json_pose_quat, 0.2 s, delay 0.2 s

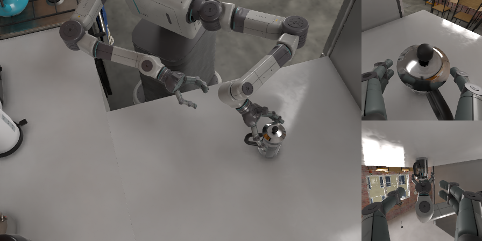R 424 381 141, 0 97 -24, -100 0 0, 70, tips 0 -44 146, 12 43 147, -12 43 147. L 420 696 116, 0 79 -61, 100 0 0, 117, tips 0 67 145, 12 -66 147, -12 -67 147. Camera 1205 804 1490, -42 -28 -87, -51 86 -3
{"right": {"position": [0.424, 0.381, 0.141], "rotation": [0.437, -0.558, 0.556, 0.435], "gripper": 0.070, "thumb": [0.000, -0.044, 0.146], "index": [0.012, 0.043, 0.147], "middle": [-0.012, 0.043, 0.147]}, "left": {"position": [0.420, 0.696, 0.116], "rotation": [0.311, -0.636, -0.635, -0.310], "gripper": 0.117, "thumb": [0.000, 0.067, 0.145], "index": [0.012, -0.066, 0.147], "middle": [-0.012, -0.067, 0.147]}}

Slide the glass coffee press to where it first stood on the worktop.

{"right": {"position": [0.424, 0.381, 0.142]}, "left": {"position": [0.420, 0.661, 0.163], "rotation": [0.311, -0.635, -0.635, -0.310]}}
